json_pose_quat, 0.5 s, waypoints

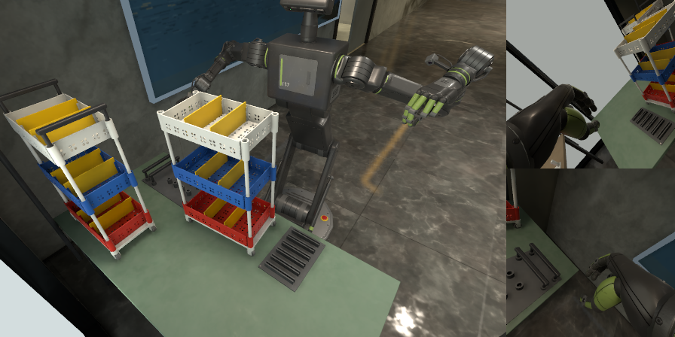R 227 -568 273, 12 -5 -99, 26 -96 8, 36, tips 15 21 124, 24 72 125, 7 72 125, -10 40 66, -22 39 60. L 282 450 586, 35 -17 -92, -83 41 -39, 16, tips 15 -31 124, 23 -63 125, 7 -62 125, -10 -40 66, -21 -39 60. Base. Camera 1101 456 1002, -63 -43 -64, -55 84 -2
{"right": {"position": [0.227, -0.568, 0.273], "rotation": [0.032, 0.989, 0.132, 0.055], "gripper": 0.036, "thumb": [0.015, 0.021, 0.124], "index": [0.024, 0.072, 0.125], "middle": [0.007, 0.072, 0.125], "ring": [-0.010, 0.040, 0.066], "little": [-0.022, 0.039, 0.060]}, "left": {"position": [0.282, 0.450, 0.586], "rotation": [0.106, -0.517, 0.832, -0.169], "gripper": 0.016, "thumb": [0.015, -0.031, 0.124], "index": [0.023, -0.063, 0.125], "middle": [0.007, -0.062, 0.125], "ring": [-0.010, -0.040, 0.066], "little": [-0.021, -0.039, 0.060]}, "base": [0.000, 0.000, 0.000]}

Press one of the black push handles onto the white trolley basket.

{"right": {"position": [0.227, -0.569, 0.272], "little": [-0.022, 0.039, 0.059]}, "left": {"position": [0.282, 0.449, 0.587], "thumb": [0.015, -0.032, 0.124], "index": [0.023, -0.064, 0.125], "little": [-0.021, -0.039, 0.059]}, "base": [0.007, -0.051, 0.207]}
